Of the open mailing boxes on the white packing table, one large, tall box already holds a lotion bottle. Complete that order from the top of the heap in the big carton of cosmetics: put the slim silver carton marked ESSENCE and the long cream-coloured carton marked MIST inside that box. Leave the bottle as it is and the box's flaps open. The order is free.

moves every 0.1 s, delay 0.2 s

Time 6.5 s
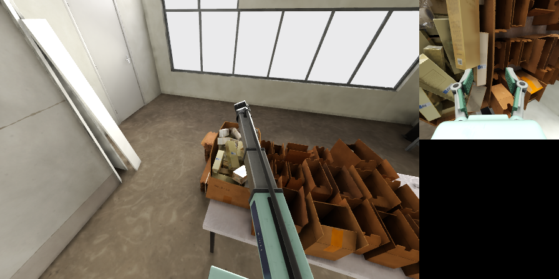C540 R571661459548587490584451478066e542615443

R494529572496498476500
R494529562496498479500
R495530549497498483500
R497529531
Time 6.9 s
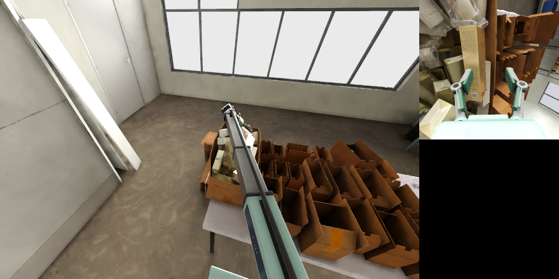C540 R569670481568572487570430483066e532629464

R499527515499499495500
R500520505
R500512501
hold
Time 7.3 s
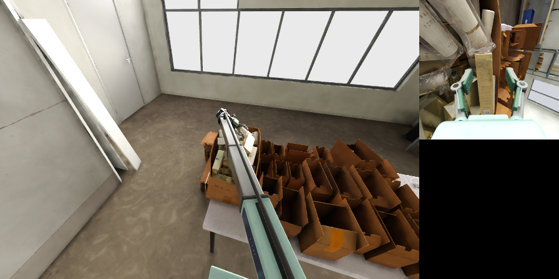C540 R568681494579560486559420486066e525646477

hold
hold
R508507498
R517514496499501499500
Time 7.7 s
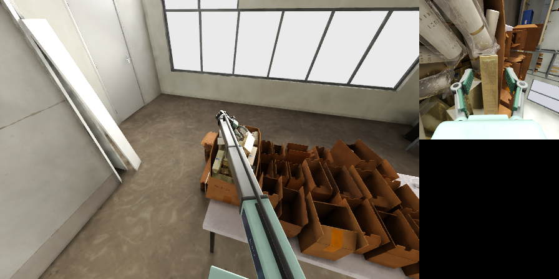C540 R568683494579560486558420486066e525647477

R523518495
R523518496
R521516496
R518514496
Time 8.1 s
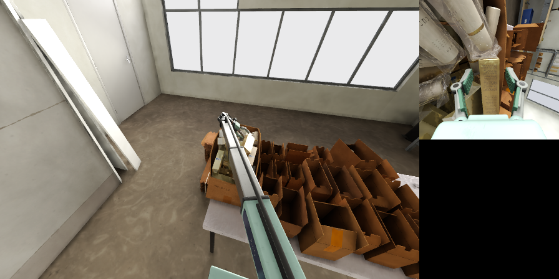C540 R574688493579559485558419487066e531652477

R512509498
R506505499
hold
hold
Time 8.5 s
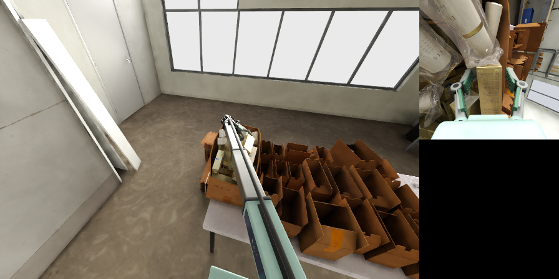C540 R579691492579559485558419487066e535655476

hold
R500500500500500500465
hold
hold
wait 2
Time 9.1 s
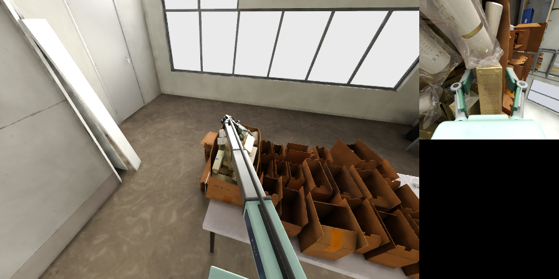C540 R579691492579559485558419487055e535655476

hold
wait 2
R499490500501500501500
R498480500502499504500
R495475499505499511500
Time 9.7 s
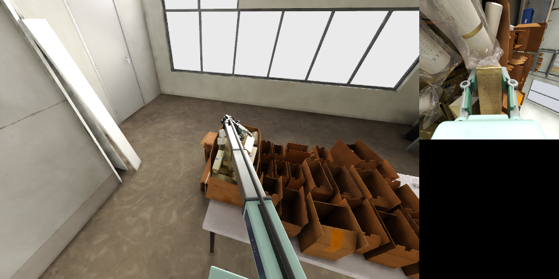C540 R579691492579559485558419487042e535654476

R492477498507498518500
R489482498510497523500
R488484499511497526500
R487484499512497527500
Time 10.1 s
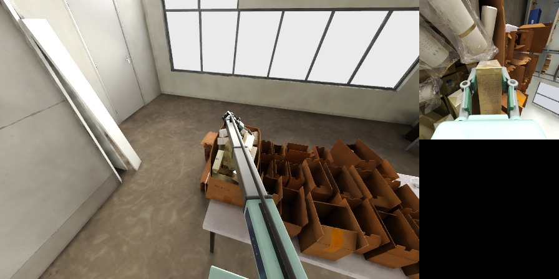C540 R577685492571570490568429482042e539641471

R487484499512497528500
R487487498512496528500
R488490498512496529500
R489492498512496528500
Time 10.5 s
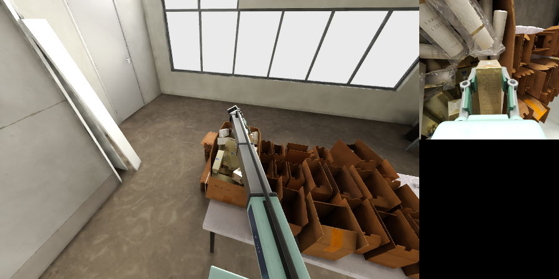C540 R573680491546589504587456477042e548628463

R490494498511497525500
R492495498509498520500
R494496499507498516500
R497497499504499510500
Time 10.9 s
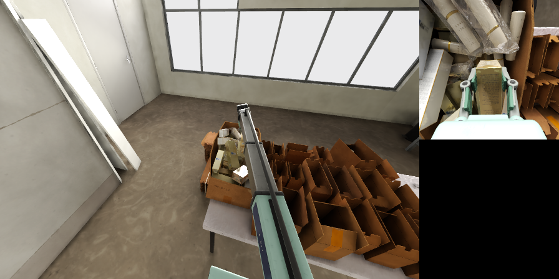C540 R569677491517597518596487476042e559623454

R498498499502499506500
hold
hold
hold
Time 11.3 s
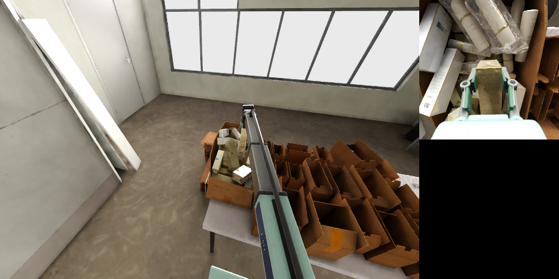C540 R568677490506597524597500477042e563622452

R500504500
R500508500
R500512500
R500512500
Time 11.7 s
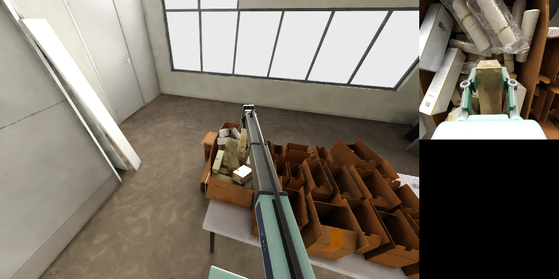C540 R568677490505597524597500477042e563623452

R500508500499500500500
hold
hold
hold
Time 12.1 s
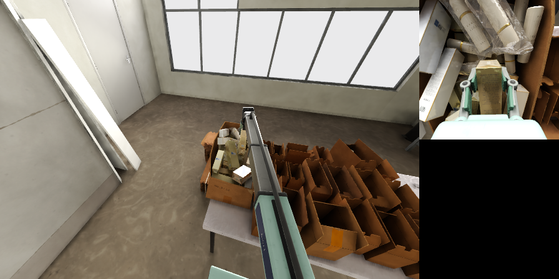C540 R568681491505597524597500477042e563626452

R500501499500500500516
hold
hold
R500500500
hold
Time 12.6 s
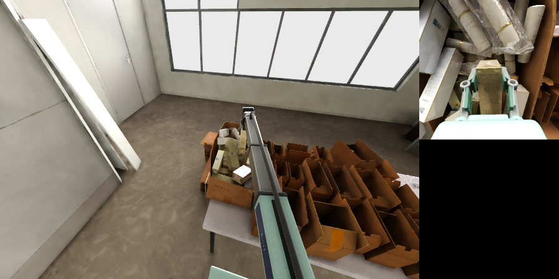C540 R568681490505597523597500477047e563626452

hold
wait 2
R499487497
R499473492
R498463483501501500500
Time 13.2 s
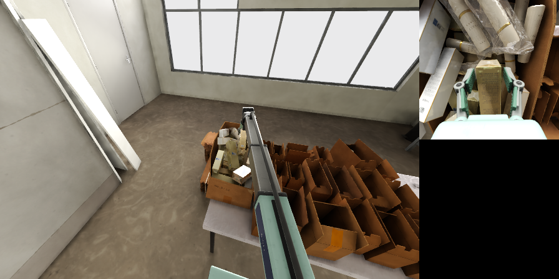C540 R568681491505597523597500477058e563625452

R498463472501502500500
R498471455501503500500
R498479440502504499500
R498487428502505499500
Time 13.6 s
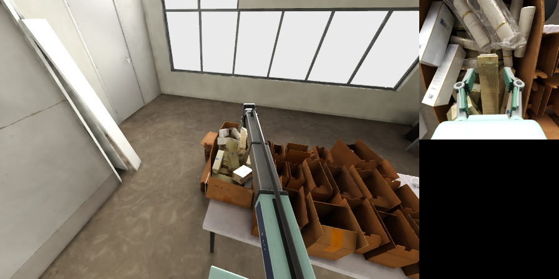C540 R567670484506597524597500476058e562615444

R498493424502505499500
R498499423502506499500
R498503423502506499500
R498508423502506499500
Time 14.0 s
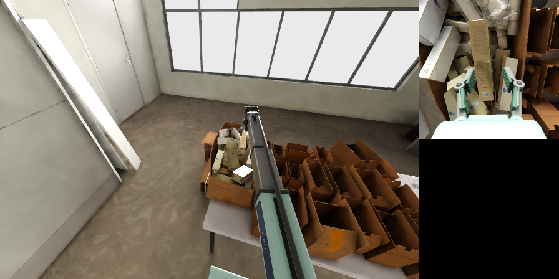C540 R567666464508596526596500472058e560613425

R498512424502505499500
R498516427502505499500
R498518433502505499500
R499522445502504500500
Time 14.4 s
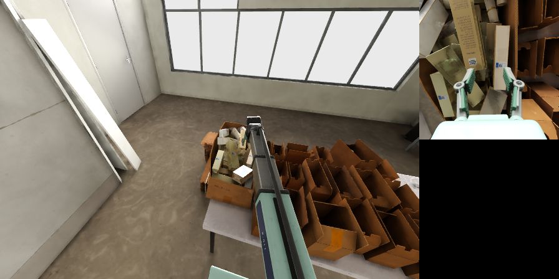C540 R566668436511595528594500465058e557617391

R500525459501503500500
R501526477
R502525492
R502518500
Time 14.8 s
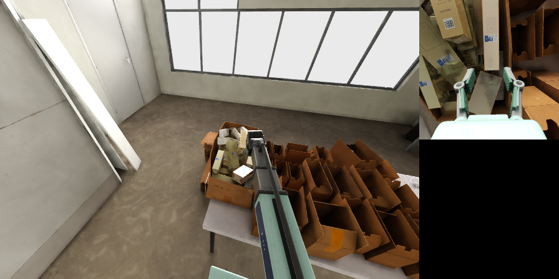C540 R565676418513595530592500460058e556624375

R502510502
R501504501
hold
hold
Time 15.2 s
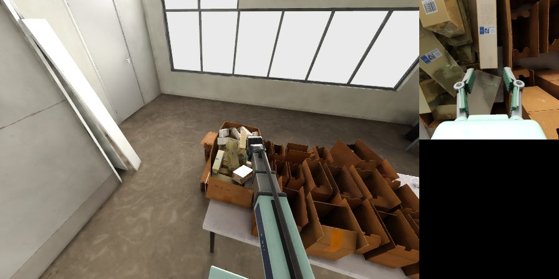C540 R566681417513595530592500460058e557627375

hold
R501511503500500500497
R503521507
R505529510
R505530511
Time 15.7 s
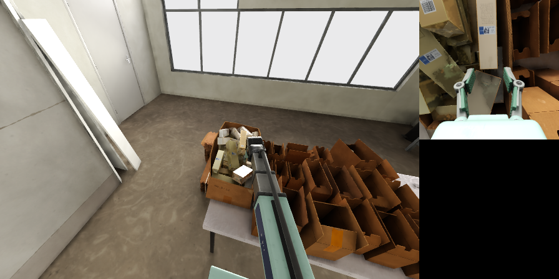C540 R566683418513595529592500460058e557630376

R505529510
R504526509
R503524508
R503520507
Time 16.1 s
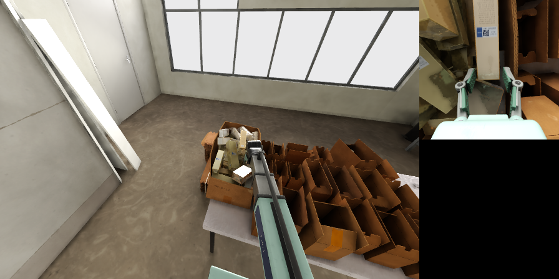C540 R568693421513595529592500460055e559638380

R502514504
R501507502
hold
hold
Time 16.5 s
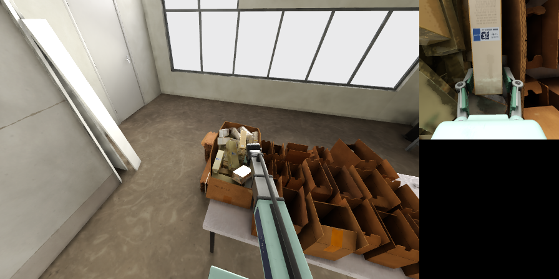C540 R569699423513595529592500460055e559643382

hold
R500500500500501500476
hold
hold
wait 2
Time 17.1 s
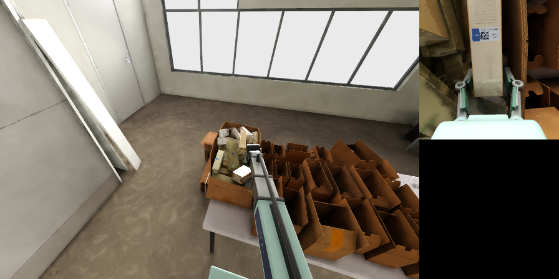C540 R569700423513595529591500460055e559643382

hold
hold
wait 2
R500490500
R500480500
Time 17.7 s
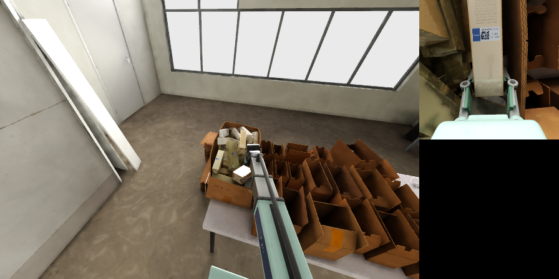C540 R569700423513595529591500459042e559643382

R500467500
R500458500501500499500
R500447500
R500439500
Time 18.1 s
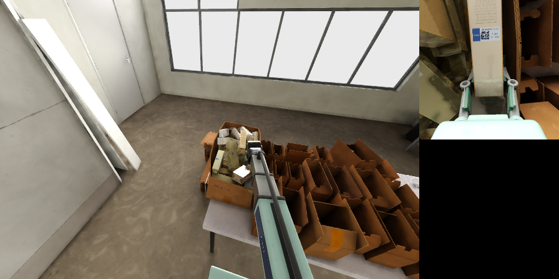C540 R569691423513595529591500459042e559635382

R500439500
R500446500
R500464500
hold
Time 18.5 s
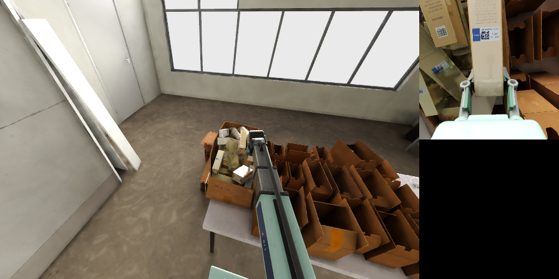C540 R569672423513595529591500459042e559619382

hold
hold
hold
B500497500
B500486500
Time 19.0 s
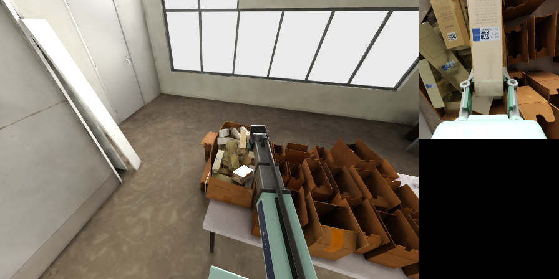C540 R569667423513595529591500459042e559615382

R501499500502500500500 B500471500
B500457500
B499447500
B499443500
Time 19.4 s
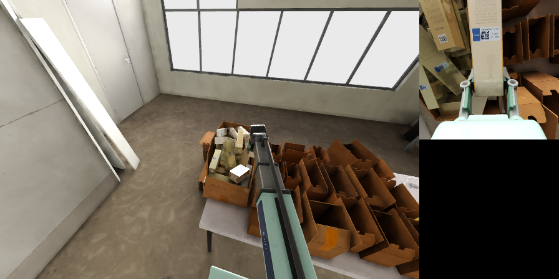C540 R569667423513595530591500459042e559615381

B500443500
B500448501
B500458501
B500471500
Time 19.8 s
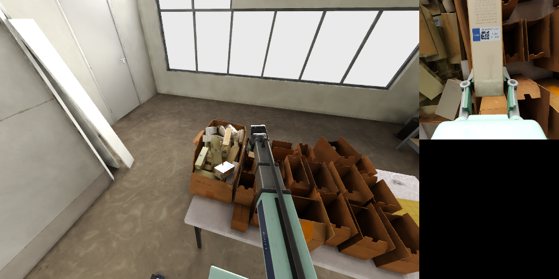C540 R569667423513595530591500459042e559615381

B500486500
hold
R498499500500500499500
hold
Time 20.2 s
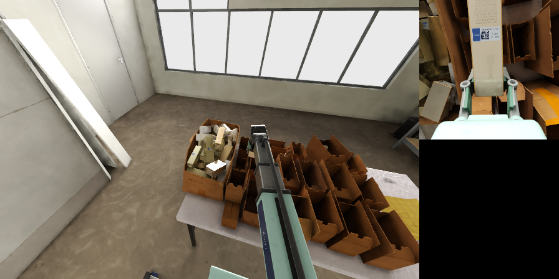C540 R568667423513594530591500459042e559616381

hold
hold
R513495503502507506500
R527490506503515513500
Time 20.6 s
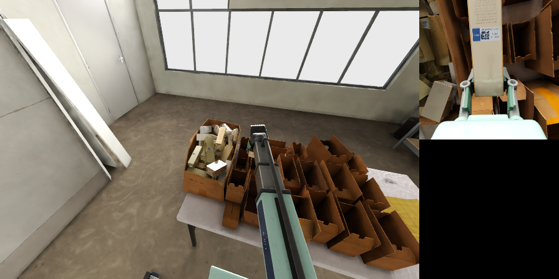C540 R569667423513595530591500459042e559615381

R543484511505523521500
R552480513506529525500
R558478515506532528500
R561477515506533529500
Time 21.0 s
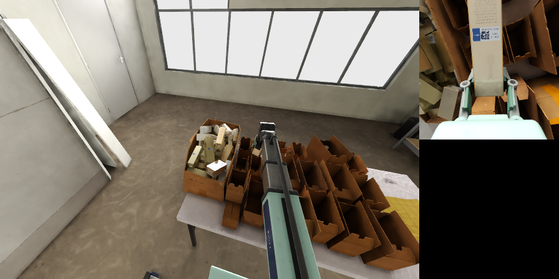C540 R580663426501595532578519441042e574612384

R562476515507533530500
R562476515507534529500
R561476515507534529500
R561476516506534529500
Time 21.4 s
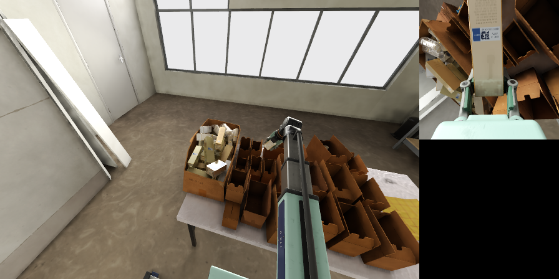C540 R600656431483590541539544419042e601608385

R562476516506534529500
R563476516506534529500
R563476516507534529500
R563476516507533529500
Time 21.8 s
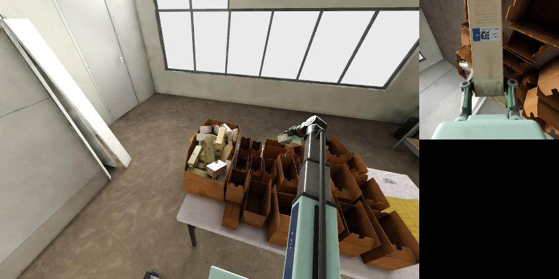C540 R618649436473580553495554416042e619606384

R563476515507533529500
R563477515506534529500
R563477515506534530500
R563476516506534529500
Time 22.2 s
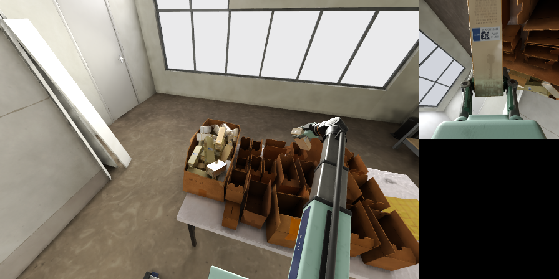C540 R639641441472566569446549431042e639606381

R562477515506533529500
R560477514506532527500
R553480513505529525500
R546482511504525521500
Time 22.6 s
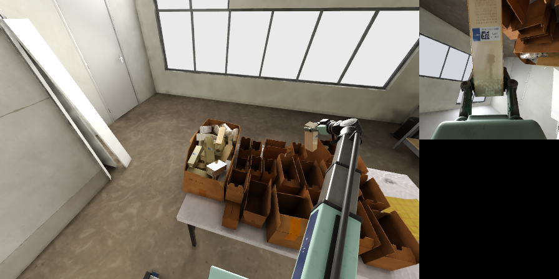C540 R662633447482552584409524466042e657606380

R536486508503520517500
R527489506503515512500
R517493504502510508500
R510496502
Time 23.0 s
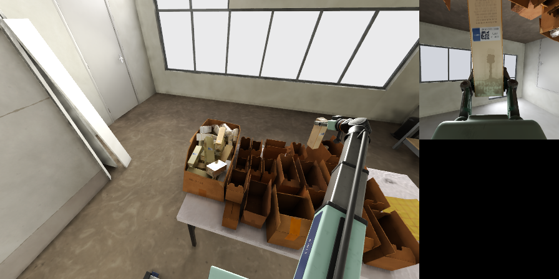C540 R676628450494545589400504491042e663605381

hold
hold
hold
hold
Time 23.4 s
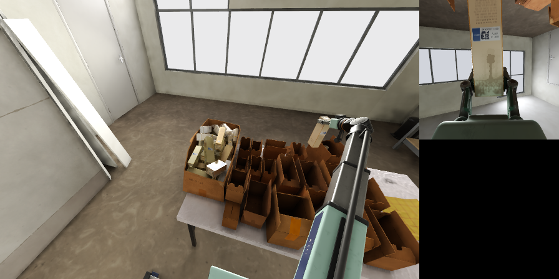C540 R679627451496544590400500496042e665605381

hold
hold
R499500500
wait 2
R514499506500501500500
R530499514
R550500523499502500500
R561501529500502501500
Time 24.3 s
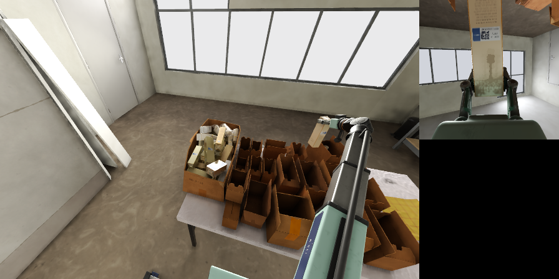C540 R682627452497544590400500496042e668605383

R568501533500503500500
R569503534500503500500
R567512532500503500500
R560524528500503500500
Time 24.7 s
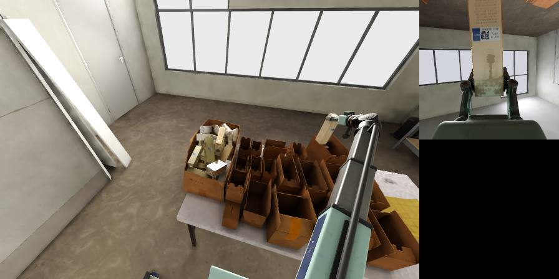C540 R703628463499545589400500499042e687605394

R545540521
R530553514
R516561506
R507565502
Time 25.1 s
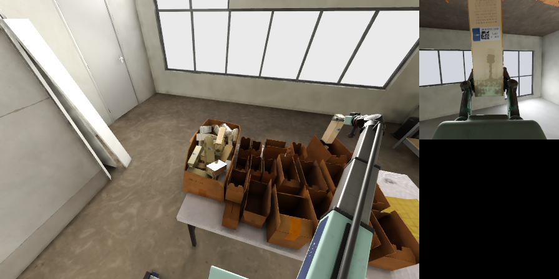C540 R720639471501545590400500501042e702615402

R502567500
R500567499
R500567499
R500566499
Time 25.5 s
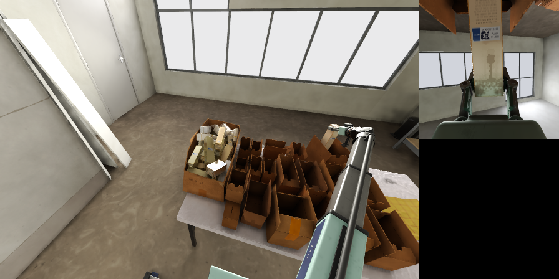C540 R722661472501544590400500501042e704635403

R500561499
R500555500
R499546499
R499536500
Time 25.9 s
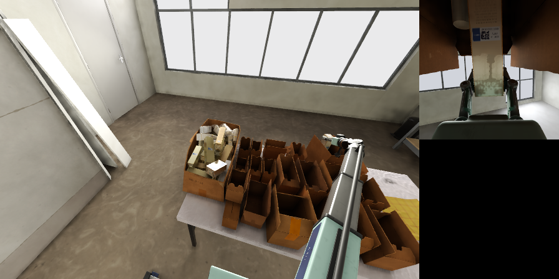C540 R722682471501544590400500501042e704654403

R499527499
R500519500
R500512499
hold
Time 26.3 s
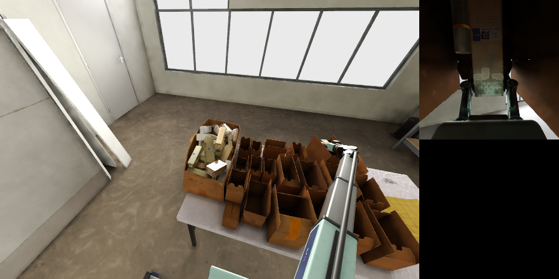C540 R722693471501544590400500501042e704663403

hold
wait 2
R500501500499500500518
hold
hold
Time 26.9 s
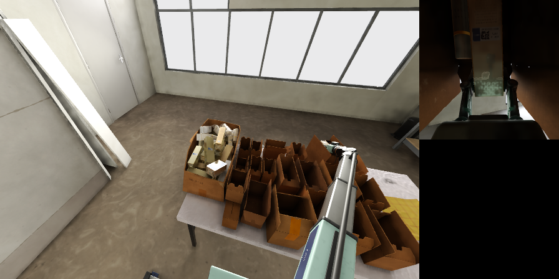C540 R722694471501544590400500502042e704665403

hold
hold
hold
hold
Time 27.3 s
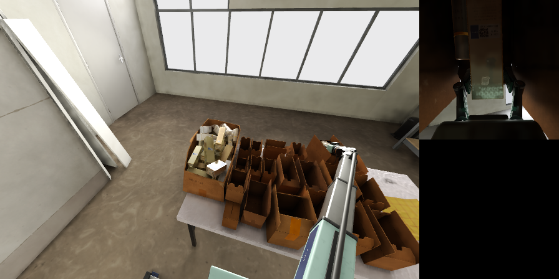C540 R722694471501545589400500502060e704665403

hold
hold
R500485500
R500469500
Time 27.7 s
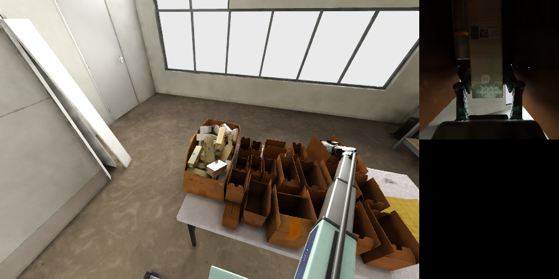C540 R722694471501545589400500502060e704665403

R500452500
R497445500500499499500
R481446503500494495500
R461453506499488490500
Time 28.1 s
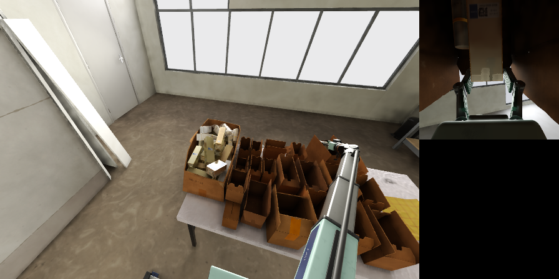C540 R722684471501545589400500502060e704653403

R440467509498481484500
R427482511498476481500
R419491512498473479500
R417495512497472478500
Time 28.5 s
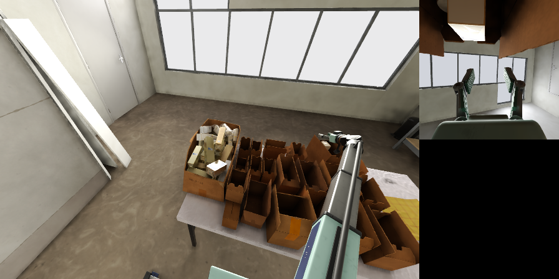C540 R712670473496546589401509490060e697642404

R416496512497471478500
R416497512497471477500
R416497512497471478500
R416496512497471478500
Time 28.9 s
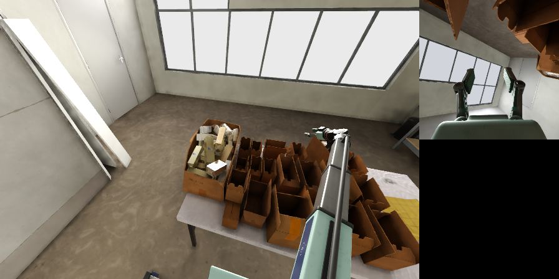C540 R684668477481552583414532460060e680637410

R416496511497472478500
R417497511497472478500
R417497511497472478500
R417497511497471478500
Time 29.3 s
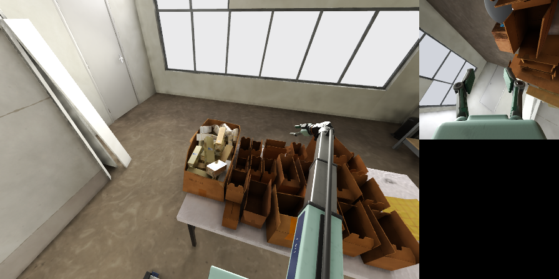C540 R656666481470561573443549435060e660631419

R417497511497471478500
R417497511497472478500
R417497511497472478500
R417496511498472478500
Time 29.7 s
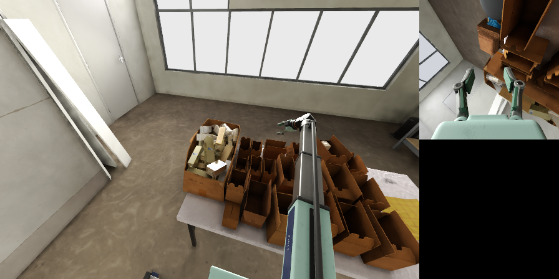C540 R629666485465572560481557420060e638625428

R418496511497472478500
R418497511497472478500
R418497512497472478500
R418496512497471477500
